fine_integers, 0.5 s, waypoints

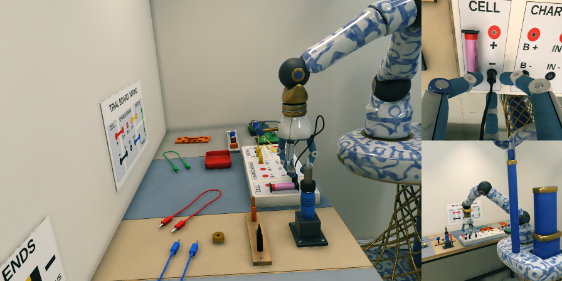R 436 278 877, 0 0 -100, -45 -89 0, 28, tips 0 -23 146, 19 11 146, -19 11 146. Base. Camera 617 1077 1234, 4 -95 -31, -100 -2 -8
43642,27767,87671,-30534,7260,45,2829,0,-2265,14646,1878,1096,14629,-1910,1100,14648,0,0,0

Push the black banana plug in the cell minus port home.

43654,27781,89947,-30532,7263,34,3191,0,-2347,14644,2045,1173,14638,-2077,1195,14670,-1,7,-1
